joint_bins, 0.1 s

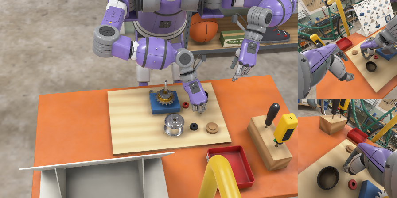R joints 128 20 -100 104 57 -64 82, 535 73 30, -4 13 -99, 97 26 0, 2, tips 15 34 124, 16 58 126, 6 44 68, -10 40 59. L joints 138 75 -86 125 88 -67 49, 473 201 158, -5 -25 -97, -99 17 0, 34, tips 15 -13 124, 15 -80 125, 6 -44 74, -10 -40 65. Torso joints 329. Camera 1424 -242 1119, -66 8 -75, 10 99 2

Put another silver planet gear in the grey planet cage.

130 129 129 129 130 127 126 0 128 128 128 128 128 128 128 128 128 128 128 128 128 128 128 128 128 128 128 90 128 128 128 128 128 128 128 128 128 128 128 128 128
